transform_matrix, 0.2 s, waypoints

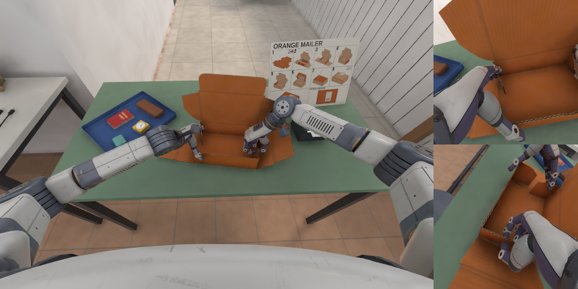R 503 -151 811, -23 -14 -96, 12 98 -17, 0, tips 17 35 106, 21 49 107, 6 47 64, -10 42 56, -22 41 51. L 527 62 836, 2 -47 -88, -100 -5 0, 96, tips 17 25 116, 23 -119 116, 2 -119 117, -13 -119 114, -28 -116 93. Base. Head 0 55. Camera 119 1 1404, 58 0 -81, 0 -100 0
right matrix: -0.967 0.117 -0.226 0.503 0.151 0.978 -0.142 -0.151 0.204 -0.171 -0.964 0.811; gripper: 0.000; thumb: 0.017 0.035 0.106; index: 0.021 0.049 0.107; middle: 0.006 0.047 0.064; ring: -0.010 0.042 0.056; little: -0.022 0.041 0.051
left matrix: 0.042 -0.999 0.017 0.527 -0.883 -0.045 -0.468 0.062 0.468 0.004 -0.884 0.836; gripper: 0.096; thumb: 0.017 0.025 0.116; index: 0.023 -0.119 0.116; middle: 0.002 -0.119 0.117; ring: -0.013 -0.119 0.114; little: -0.028 -0.116 0.093
base: 0.000 0.000 0.000
head: 0.003 0.953

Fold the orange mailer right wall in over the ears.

right matrix: -0.967 0.118 -0.224 0.504 0.152 0.978 -0.142 -0.150 0.202 -0.172 -0.964 0.809; gripper: 0.001; thumb: 0.020 0.048 0.099; index: 0.021 0.043 0.103; middle: 0.006 0.046 0.064; ring: -0.010 0.042 0.057; little: -0.021 0.041 0.052
left matrix: 0.062 -0.997 0.045 0.528 -0.873 -0.076 -0.482 0.059 0.484 -0.009 -0.875 0.823; thumb: 0.015 0.025 0.116; index: 0.003 -0.106 0.118; middle: 0.026 -0.127 0.113
base: 0.000 0.000 0.001
